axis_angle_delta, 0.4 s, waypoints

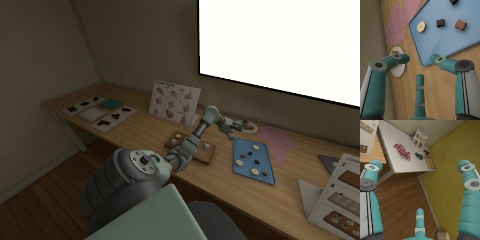R 259 -469 581, 84 -45 -29, -32 -86 40, 142, tips 0 -82 147, 71 41 147, -71 41 147. L 659 332 101, 66 -37 -66, -71 -59 -38, 46, tips 0 31 146, 27 -16 147, -27 -16 147. Base. Head 56 37. Camera 73 73 621, 44 66 -61, 83 -56 0

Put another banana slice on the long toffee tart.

right position: 0.0 -0.1 0.0; rotation: 0.84 0.54 0.10 0.1
left position: 6.1 -6.4 -0.7; rotation: -0.14 -0.50 0.85 2.9; gripper: 4.6; thumb: 0.0 0.0 0.0; index: -0.1 0.0 -0.1; middle: 0.0 0.1 0.0
base: 0.0 0.0 0.0
